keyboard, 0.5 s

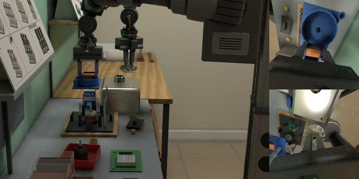R -18 353 1693, 0 100 0, 85 0 52, 14. L -176 374 1571, 0 100 -1, -100 0 0, 52. Base. Camera 1333, 0 26 97, 100 -2 0

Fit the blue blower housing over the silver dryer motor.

R> x6 L> d8 f49 w16 q1 x10
